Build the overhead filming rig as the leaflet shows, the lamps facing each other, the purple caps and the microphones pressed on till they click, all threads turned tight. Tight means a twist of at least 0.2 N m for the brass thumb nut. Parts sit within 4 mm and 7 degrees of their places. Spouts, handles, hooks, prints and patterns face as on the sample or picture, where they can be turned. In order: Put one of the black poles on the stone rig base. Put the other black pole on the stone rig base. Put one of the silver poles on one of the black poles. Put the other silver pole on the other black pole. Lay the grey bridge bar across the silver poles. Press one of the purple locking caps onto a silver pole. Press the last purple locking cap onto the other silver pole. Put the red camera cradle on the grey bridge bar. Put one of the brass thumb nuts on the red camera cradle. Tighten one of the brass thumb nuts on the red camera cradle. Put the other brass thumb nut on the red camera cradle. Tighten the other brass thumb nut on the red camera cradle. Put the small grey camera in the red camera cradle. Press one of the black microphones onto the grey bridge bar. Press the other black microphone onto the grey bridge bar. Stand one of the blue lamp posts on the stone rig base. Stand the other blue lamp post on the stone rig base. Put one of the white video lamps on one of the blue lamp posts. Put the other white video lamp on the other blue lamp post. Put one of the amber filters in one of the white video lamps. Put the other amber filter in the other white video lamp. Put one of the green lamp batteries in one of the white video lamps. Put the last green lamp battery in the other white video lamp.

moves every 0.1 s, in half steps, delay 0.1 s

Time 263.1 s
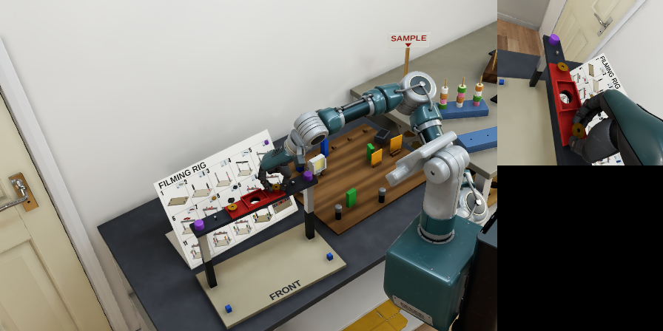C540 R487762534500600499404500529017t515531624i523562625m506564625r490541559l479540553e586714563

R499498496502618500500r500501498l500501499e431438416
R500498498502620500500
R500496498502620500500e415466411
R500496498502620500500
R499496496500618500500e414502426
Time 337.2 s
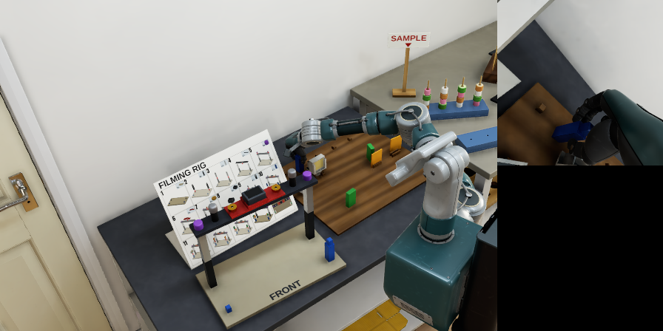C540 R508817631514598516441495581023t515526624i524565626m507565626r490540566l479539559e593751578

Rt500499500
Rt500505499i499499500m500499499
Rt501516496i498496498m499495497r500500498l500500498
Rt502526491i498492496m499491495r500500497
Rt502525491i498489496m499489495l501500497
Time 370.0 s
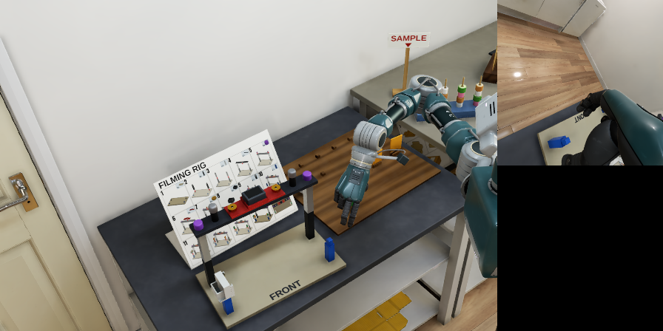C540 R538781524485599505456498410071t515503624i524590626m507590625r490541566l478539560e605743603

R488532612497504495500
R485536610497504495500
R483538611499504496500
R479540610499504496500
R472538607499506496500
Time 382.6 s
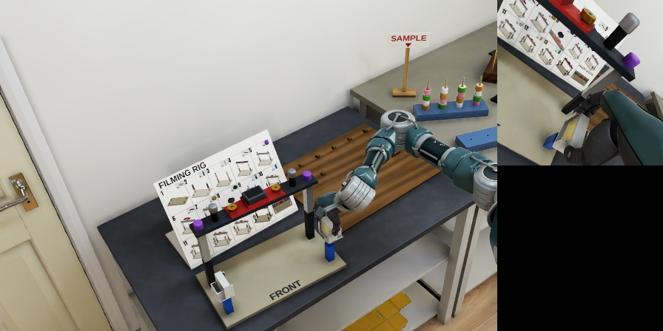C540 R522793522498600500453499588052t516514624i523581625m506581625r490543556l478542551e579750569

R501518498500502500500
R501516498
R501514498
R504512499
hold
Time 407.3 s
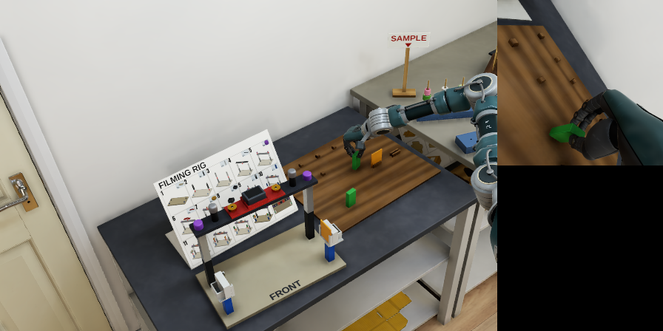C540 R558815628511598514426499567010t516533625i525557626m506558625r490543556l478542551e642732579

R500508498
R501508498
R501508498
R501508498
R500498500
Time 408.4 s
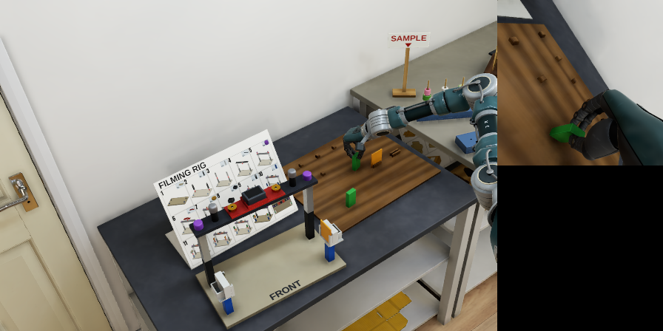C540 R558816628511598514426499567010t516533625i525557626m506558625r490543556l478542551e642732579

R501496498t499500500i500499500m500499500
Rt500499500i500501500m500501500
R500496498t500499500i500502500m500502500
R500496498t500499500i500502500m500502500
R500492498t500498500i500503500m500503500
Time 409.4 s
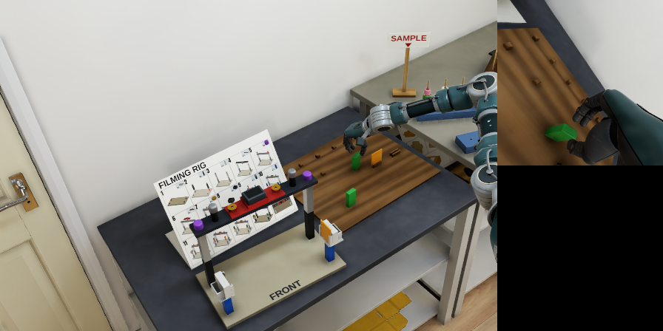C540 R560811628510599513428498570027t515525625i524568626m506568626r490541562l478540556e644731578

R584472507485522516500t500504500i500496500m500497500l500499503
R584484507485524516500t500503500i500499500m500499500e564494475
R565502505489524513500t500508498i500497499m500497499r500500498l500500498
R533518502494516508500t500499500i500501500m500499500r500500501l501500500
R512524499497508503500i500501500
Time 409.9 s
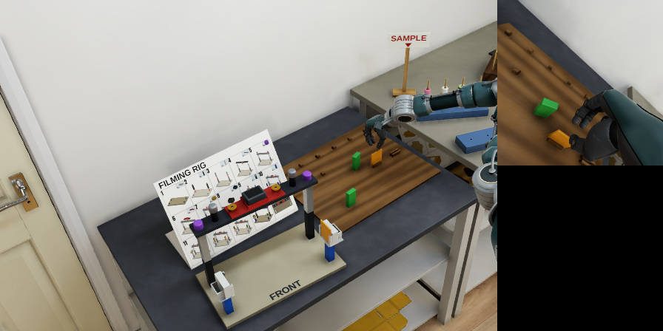C540 R577807629500600502443498582013t515535623i524562625m506563625r490541565l478539559e659728572

R501518498500504500500m500500501l500500501
hold
hold
R500498498
hold
R500506498t500502500m500499500
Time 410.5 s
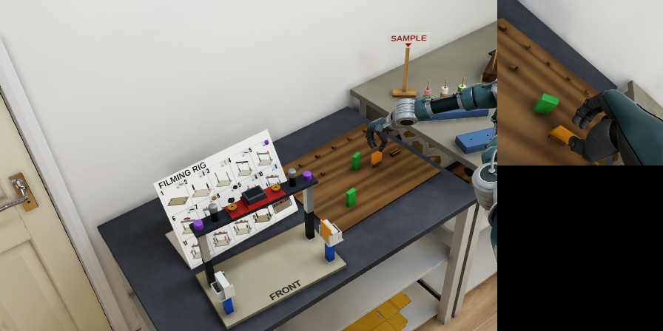C540 R577810629499600501445499584018t515530624i524563625m506563625r490541566l478539560e659729572

R500520498498500500500t500507499i500498500m500497499r500500498l501500499
R500528498t500505500i500496500m500495500r500499500l501500500
R498528499t500504500i500496500m500495500
R500520498t500502500i500496500m500496500r500500501
Rt500503500i500496500m500495500
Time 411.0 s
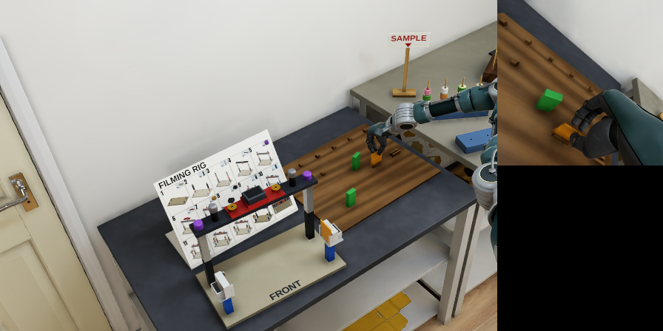C540 R577816630499600500445499584008t515536624i524560625m506558625r490540566l479539559e658730573

Rt500503500i500496500m500495500
Rt500503500i500495500m500495500
Rt499500500i500495500m500499500
Rt500499500i500495500
Rt500504498i499499499m500497498r500500499
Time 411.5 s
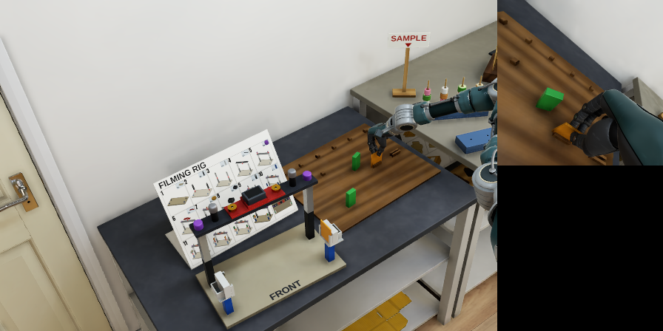C540 R577816630499600500445499584002t515537625i524554626m506554626r490540566l479539560e657731573

Rt501510497i499499499m500495498r500500497l500500498
Rt501514496i499498498m499494497l500500497
Rt501512496i499496498r500500497
Rr500500497l501500497
R499500496t501510497m500494497r500500497
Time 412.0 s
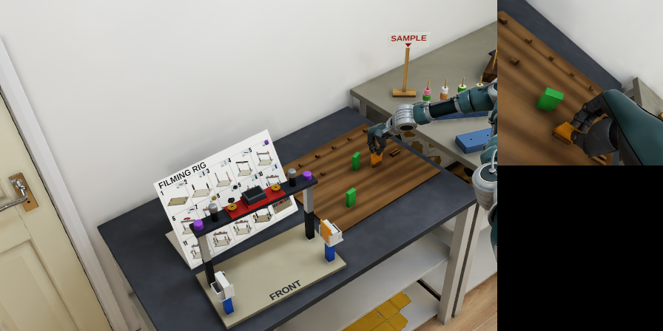C540 R577816630499600500445499584000t515539624i523554625m506553625r490540563l479539557e657731573

R497500495r500500497l501501498
Rr500500497l500500498
hold
Rr500501497l500500498
hold
R500496498
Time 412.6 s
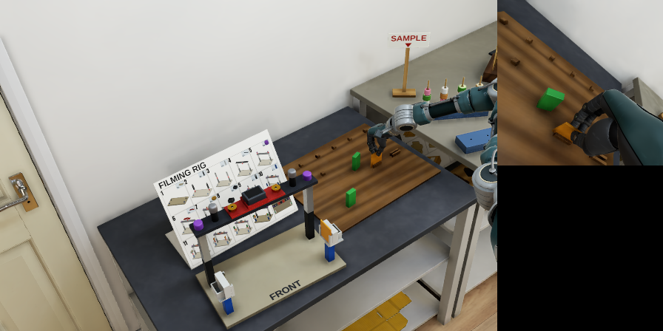C540 R577816629499600500445499584000t515539624i523554625m506553625r491540558l479539553e657731573

R500480498r499501499l500501499
R499462496
R494460485500498500500
R486464468500492500500r500501499l500501499
R472464445500486498500
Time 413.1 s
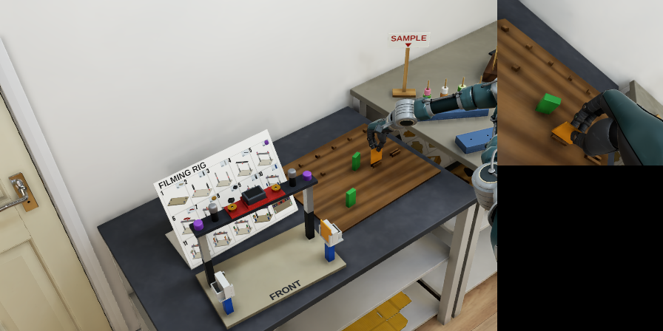C540 R576810628499600500444499583000t515539624i523554625m506553625r490541557l479541552e659729572

R460456425500484498500e507490494
R452452409500482500500e507490494
R449450405498480500500e501494498
R450450403498478500500
R450452403498480499500
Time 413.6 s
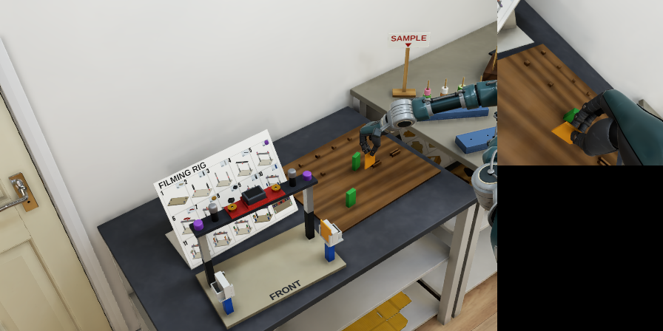C540 R566799608499600500432500574000t515539624i523554625m506553625r490542556l478541551e661725571

R450452403498480499500
R448452401498480499500
R448452401498480500500
R448454401498480500500e467510518
R448454403498478500500e460514520
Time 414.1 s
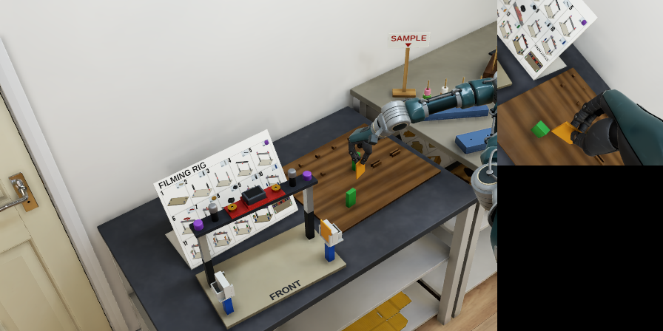C540 R554787584500600499421501561000t515539624i523554625m506553625r490542556l478541551e656724572

R448456401498478499500e450518524
R448458401500478498500
R447456399498478499500
R448458401498476500500
R447460399498474500500
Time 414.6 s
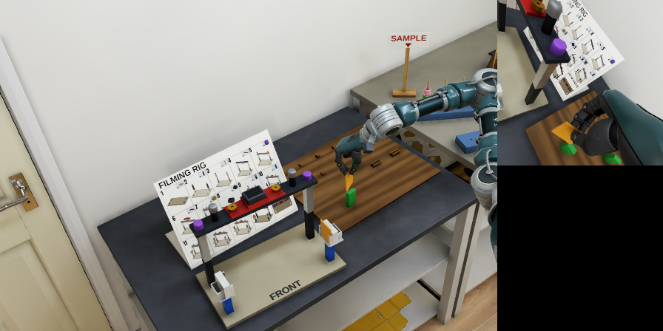C540 R541776559501600498411502545000t515539624i523554625m506553625r490542556l478541551e643728578

R447464399498474499500
R445468398497472497500
R438474402498472499500
R430480406498470499500
R421486412498472499500
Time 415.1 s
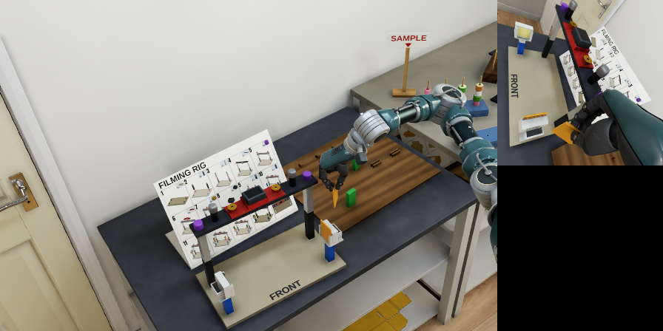C540 R526768535503600497403504522000t515539624i523554625m506553625r490542556l478541551e615739581

R415490418500472498500
R410496423500472500500e377548449
R408500425500472500500e392532445
R406502432500474500500
R404506434500476500500
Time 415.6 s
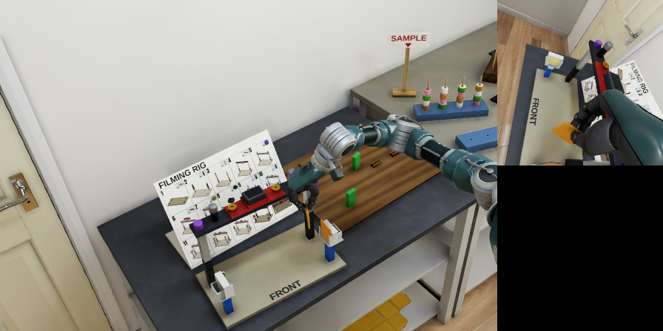C540 R504767515506600497400506498000t515539624i523554625m506553625r490542556l478541551e581754570

R401508437498476500500
R401510439498476500500
R400508444500476500500
R398510444500476502500
R398512444500476502500
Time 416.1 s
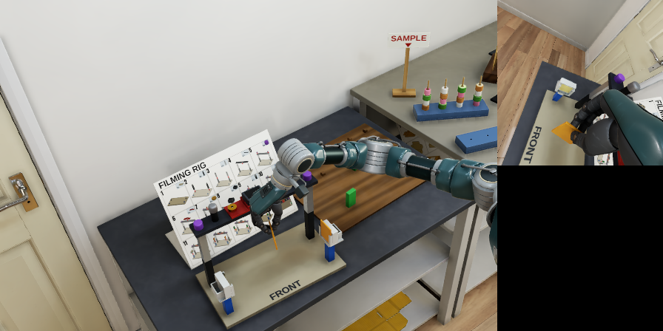C540 R479769500509600498403508477000t515539624i523554625m506553625r490542556l478541551e559757552

R398512444499476502500
R401512446499476502500
R405512448500476502500
R422512459500478502500
R443512468500484502500
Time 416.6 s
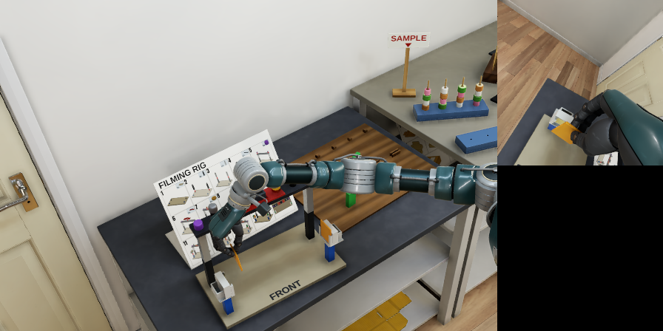C540 R453772486509600500410508457000t515539624i523554625m506553625r490542556l478541551e544752526

R470518485500490502500
R488524495
R500520502
hold
hold
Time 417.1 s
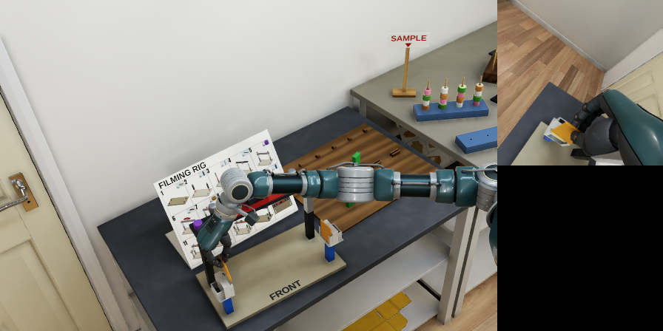C540 R447777484509600501413508451000t515539624i523554625m506553625r490542556l478541551e540748514

hold
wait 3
R506498499
R508498498
hold
hold
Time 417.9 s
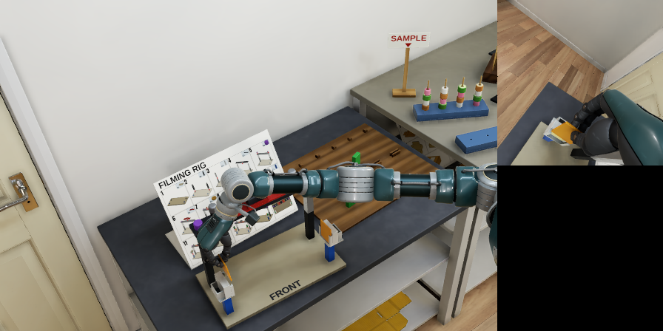C540 R448777484509600500413508451000t515539624i523554625m506553625r490542556l478541551e540749515

hold
R506498499499498506500
R508498498497496515500
R509500502498496517500e512526540
R506500501499498513500e511516528
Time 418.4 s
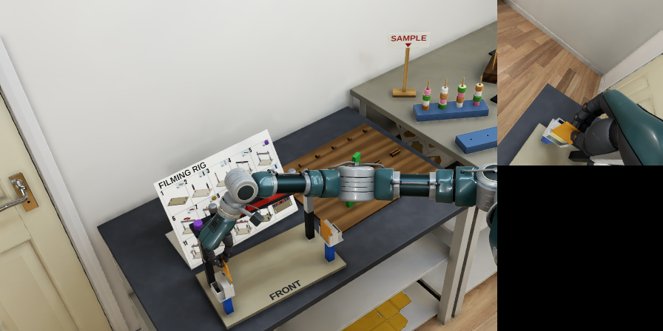C540 R448777484503600500414502450000t515539624i523554625m506553625r490542556l478541551e541751518

R506498499499500506500
hold
R503498497
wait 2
R502500500496498499500i500497499m499493497r500501500
R501502504491498496500
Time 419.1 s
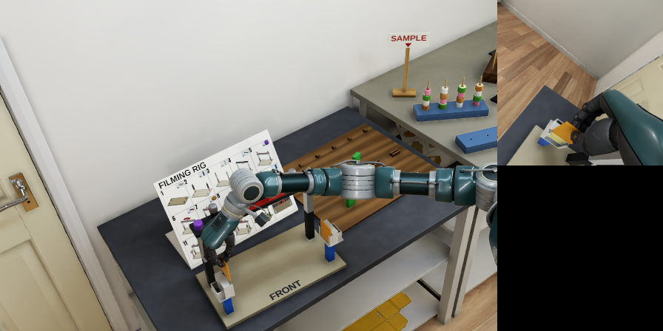C540 R448777484499600499414498449000t515539624i523554625m506553625r490542556l478541551e543754523

R501504506488498495500
R501502506488500495500
R501504504491500496500
R502508501
R501510498
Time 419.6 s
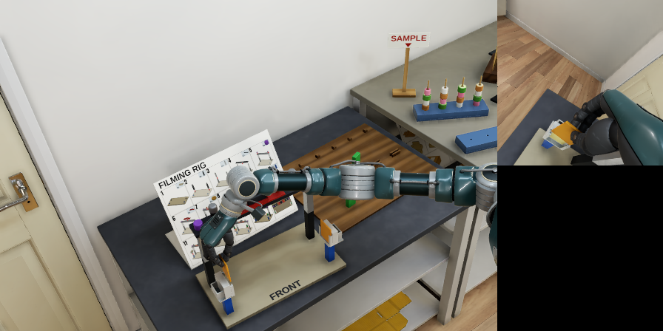C540 R448778485503600491414497449000t515539624i524555625m506553625r490543556l478541551e543754522

R501508498500500500500
R500506498
R501506498
R501504498
R502502501
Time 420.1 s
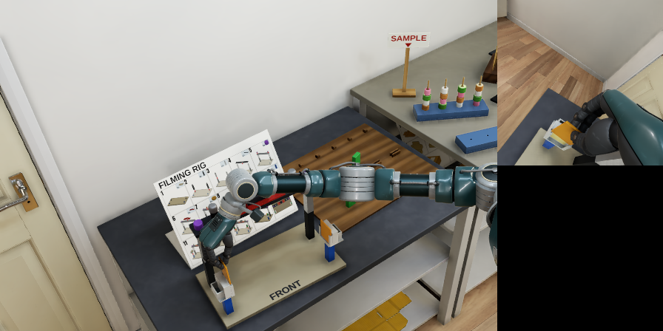C540 R447780485503599490414498449000t515539624i524555625m506553625r490543556l478541551e543755521

R500504502
R502506500502500501500
R505508497505500503500
R509512494509500504500
R502498500500500500500
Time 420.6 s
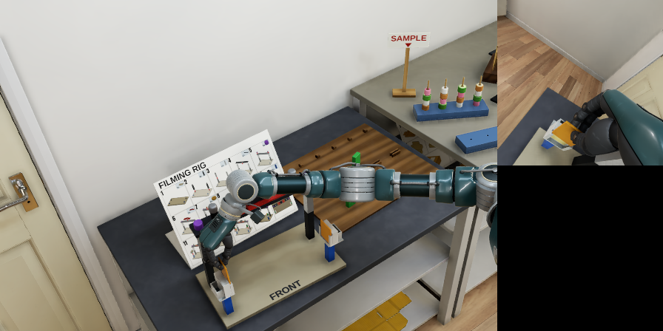C540 R447781485502600491414497448000t515539624i524555625m506553625r490543556l478541551e543755522

hold
Rt500510496i499495498m500495497
hold
R505498497
hold
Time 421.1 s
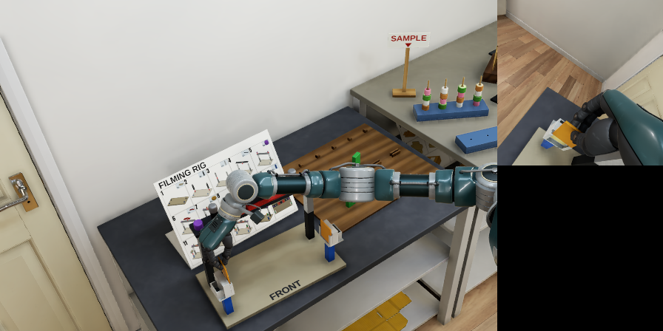C540 R447781485502600491414497448000t516539624i524555625m506553625r490543556l478541551e543755521

hold
R504490499
R504480499
R502474500
R501474498
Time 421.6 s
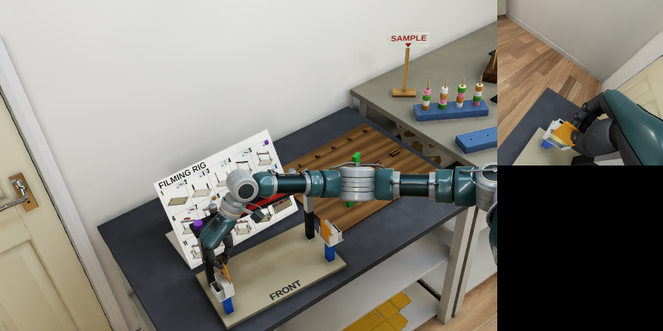C540 R447780485502600491414497448000t515539624i524554625m506553625r490543556l478541551e543754521

R503484497
hold
R504498499
hold
hold
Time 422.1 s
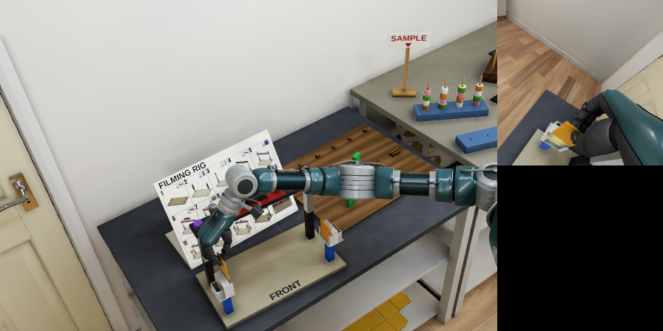C540 R447776485502600491414497448000t515539624i524554625m506553625r490543556l478541551e542753521

R505478497
R507460496500498502500
R507454496499496504500
R507470496499494504500
R506496499497494505500
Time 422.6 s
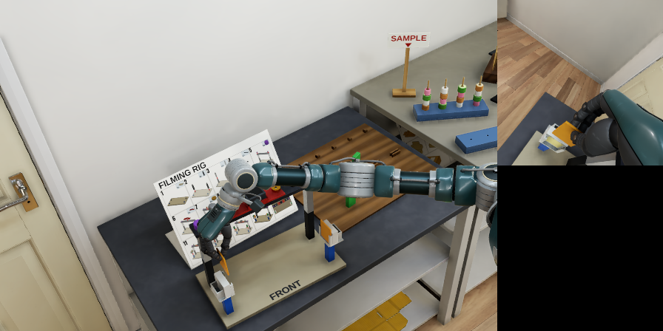C540 R447771485501600491415496447000t515539624i524554625m506553625r490543556l478541551e542750521

R505522497
R506540499499498502500
R504538499
R504524499
hold
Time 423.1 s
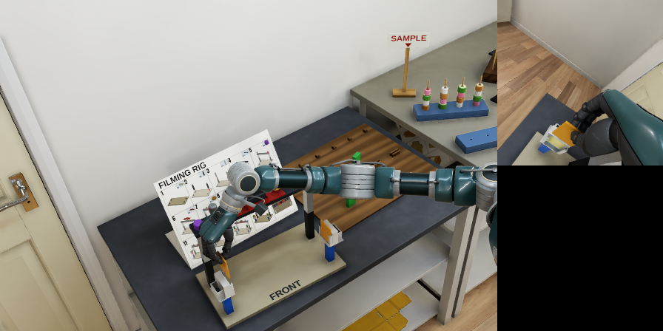C540 R447775485498599490417493445000t515539624i524554625m506553625r490543556l478541551e543754523

hold
hold
R503500497502500501500
R505500495507500504500
R507502494512498507500
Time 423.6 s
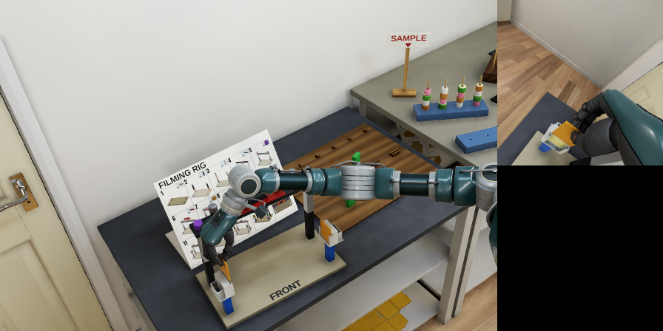C540 R447777485498600490417493445000t515539624i524554625m506553625r490543556l478541551e543755523

R508502492512498507500
R509504494512500505500
R507506494507500504500
R503508497
R501510498
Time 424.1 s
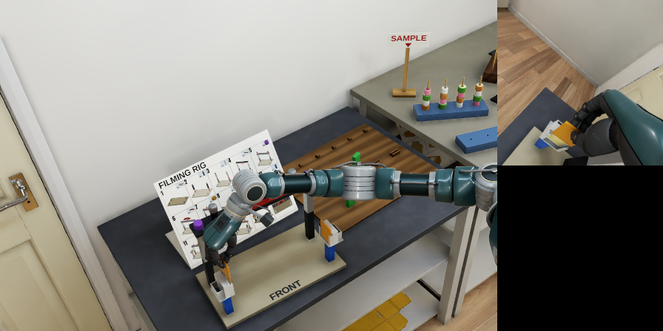C540 R448778484493600499418493443000t515539624i524554625m506553625r490543556l478541551e544757525

R500508498
R501506496
R501504496
R505504495
R505504495
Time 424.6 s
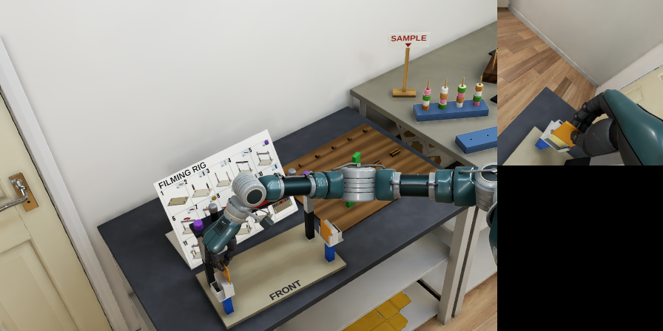C540 R448780483493600499418493443000t515539624i524554625m506553625r490543556l478541551e544758525

R505504497
R504506499498500499500
R501508504495500495500
R499508506490500494500
R499506506488500495500
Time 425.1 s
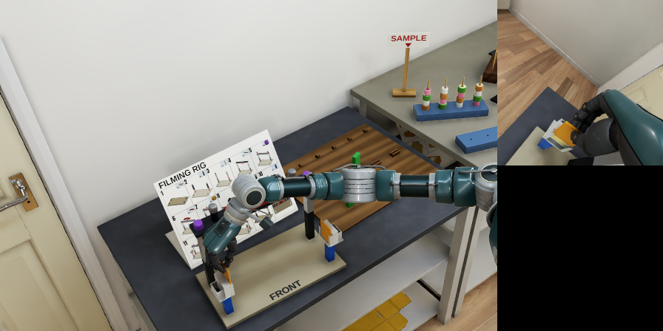C540 R448782484495600496418494444000t515539624i524554625m506553625r490543556l478541551e544759525

R499508506488500495500
R501508504
R503508497498502499500
R505510495
R505510497502502501500t500510497i498494498m500495498
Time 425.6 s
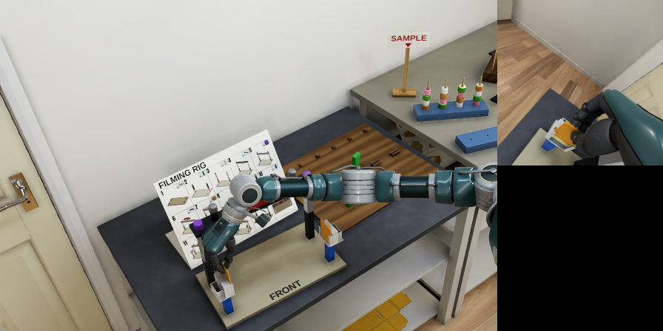C540 R448785484498599490417493445000t515539624i524554625m506553625r490543556l478541551e544760524

R503512497502502501500
R503512497
R505510495502502500500
R505510495
R505510497500502502500
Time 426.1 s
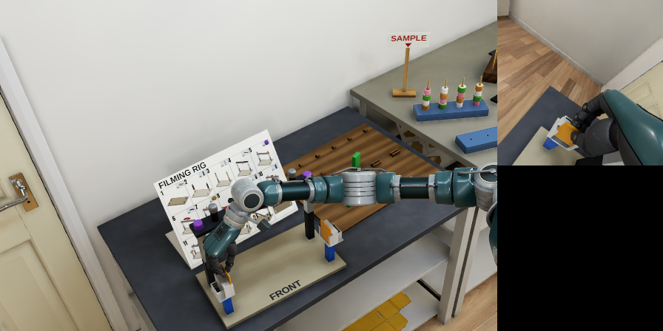C540 R448788484498600492416493446000t515539624i524554625m507553625r490543556l478541551e545762524

R503510497
R504510499
R503510497
R504510499e498496500
Re498496500
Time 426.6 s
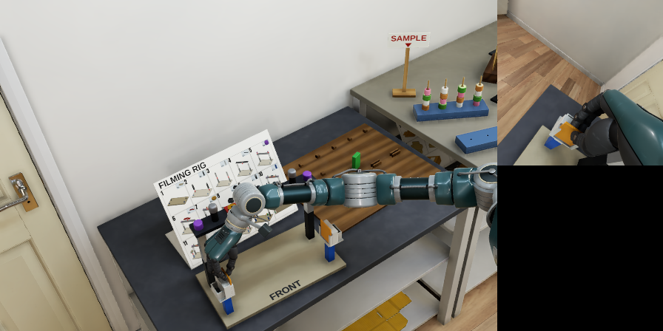C540 R448791484497600491416493446000t515539624i524554625m507553625r490543556l478541551e545764525

hold
hold
hold
R501500498t500508497i499496498m499496498
Rt500503499i500499499m500498499
R503498497t500499500i500501500m500501500
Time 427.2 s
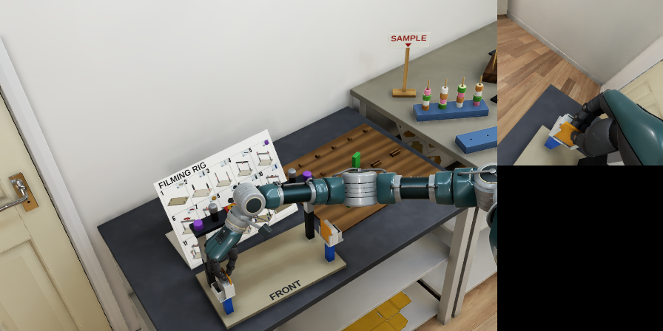C540 R448791484497600491416493446000t515539624i524554625m507553625r490543556l478541551e545763525

R504494499t500499500i500501500
R504480501t500498500i500502500m500502500
R511462504500498500500t500498500i500502500m500503500
R532450513502496500500t500496500i500504500m500505500r500500501l500500501
R556450528502494500500t500497500r500499502l500499503
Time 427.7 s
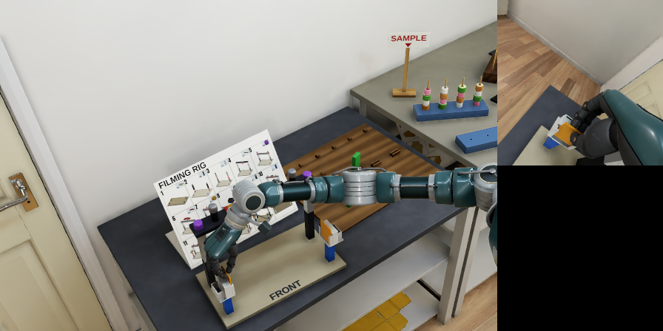C540 R448788484497600491416493446005t515536624i524556625m507555625r490543556l478541551e545762526

R580456543t500492500i500508500m500508500r500498506l501497504
R594462550t500491500i500510500m500510500r500499504l501498505
R601468552l500499503e561506592
R601474552r500500502l500500502
R603478554501500498500l500500502
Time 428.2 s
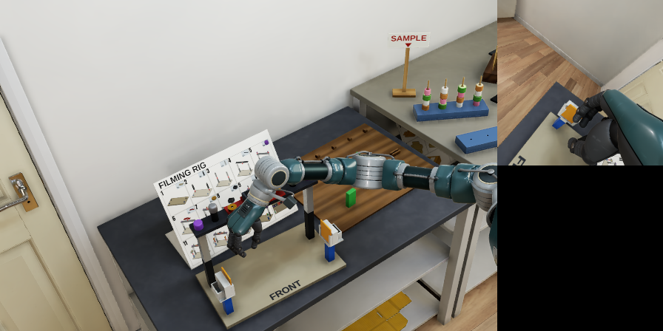C540 R467777495496600492418493444026t515526624i524567625m507567625r490541561l479539556e556763545

R603480554r500500502
R601480554501502498500r500500502l501500502
R602482556501506498500r500500502
R602484558501508498500
R602486558501508498500r500499501l500500501
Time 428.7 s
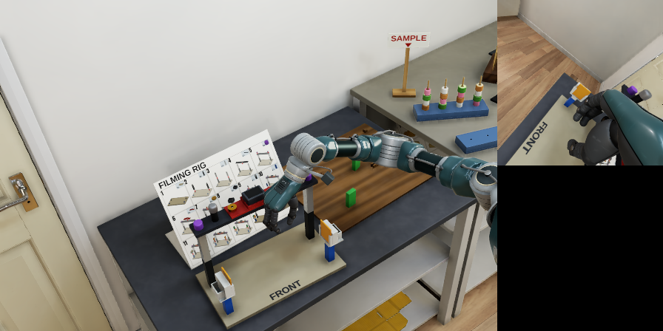C540 R492772509497600494417494445029t515525624i524569625m507569625r490541564l479539559e575761565

R601488560500512498500r500499501
R599492561500516498500
R599498563501520498500
R597502563501524498500e653376521
R590508569501530498500
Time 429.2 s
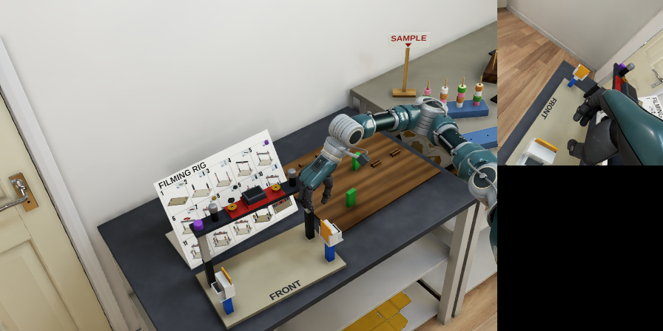C540 R517771525497600495411495455029t515525624i524569625m507569625r490540566l479539560e607744580

R584516577502534500500
R576524585503534497500
R567528591501534498500
R553532594501534498500
R546536598502534500500
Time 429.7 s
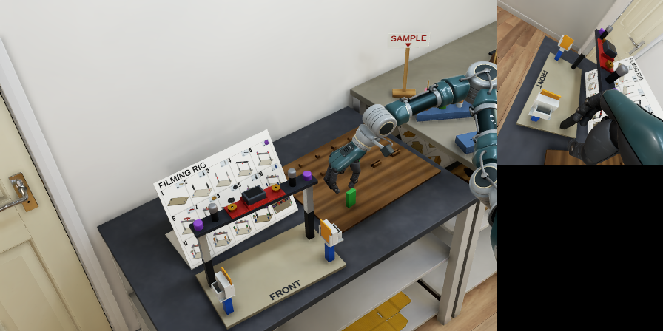C540 R537775545497600498402497482029t515525624i524569625m507569625r490540566l479539560e640720576

R540538599501532498500
R537538602501532498500
R532538601501530498500
R528538602502530500500
R526538603502530500500
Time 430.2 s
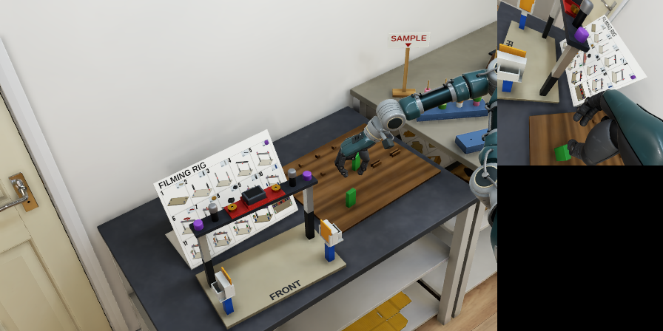C540 R547785571498600499400498510029t515525624i524569625m507569625r490540566l479539560e651715571

R525540603502530500500
R523542604501528498500
R523542604501528498500
R523540604502528500500
R522542602502530500500
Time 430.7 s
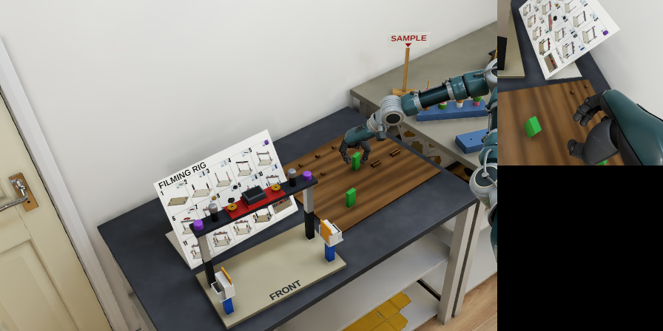C540 R553795597499600499406499534029t515525624i524569625m507569625r490540566l479539560e651716572

R522542602502530500500
R519542598501530498500
R518536582501528498500
R512532561502524500500
R508526533502516500500
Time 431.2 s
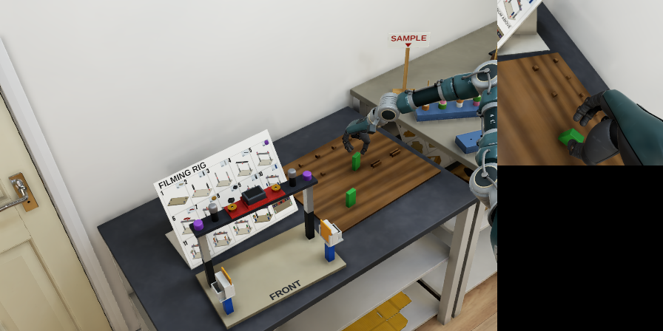C540 R558806623500600499418500557029t515525624i524569625m507569625r490540566l479539560e644720575

R503522514502508500500
R500514500
R500504498
hold
hold
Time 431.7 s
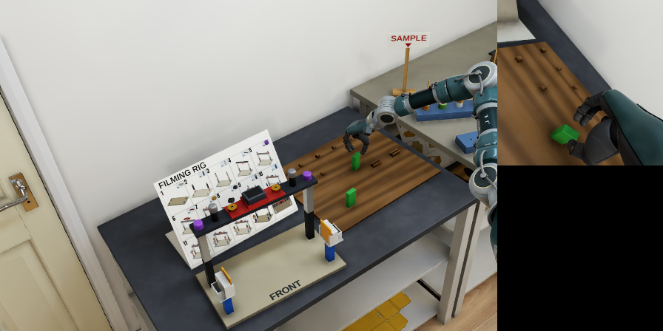C540 R559811628500600500422500563029t515525624i524569625m507569625r490540566l479539560e641721576

hold
hold
R497498497
hold
hold
R499500496
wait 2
R499512496i500501500m499499499
R499524496502500501500t500505499i500499500m499497499l500501499
